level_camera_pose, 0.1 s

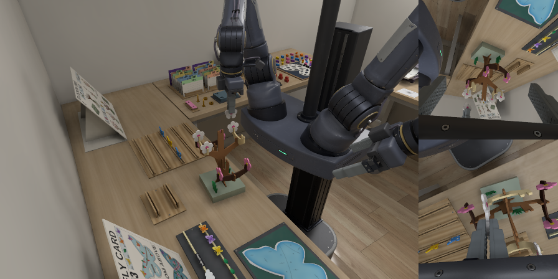R 55 436 784, 0 100 1, 19 1 -98, 4. L 310 417 486, -52 73 44, -64 0 -77, 110. Base. Camera 731, -2 58 81, 100 4 0
R514609446500600501519501402004 L578604372448573544436500423110 B500500500

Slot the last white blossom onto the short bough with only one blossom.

R520609435500600500532500405000 L578604371
